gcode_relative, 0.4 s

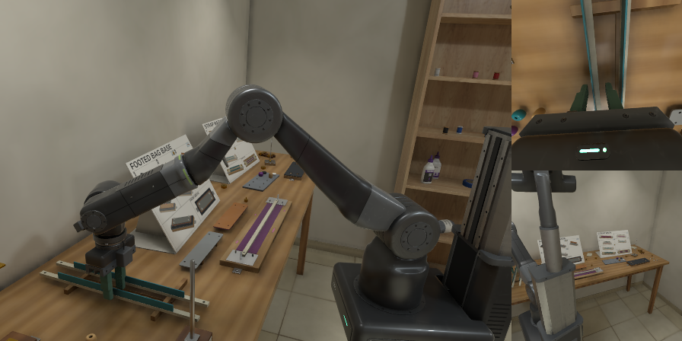R 718 36 33, 0 0 -100, -29 -96 0, 32. Base. Camera 407 722 571, 0 -95 -31, -100 -2 6

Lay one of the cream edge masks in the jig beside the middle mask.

G91 G1 X-0.2 Y-0.2 Z-3.8 A0.0 B0.2 C0.0 S0.0
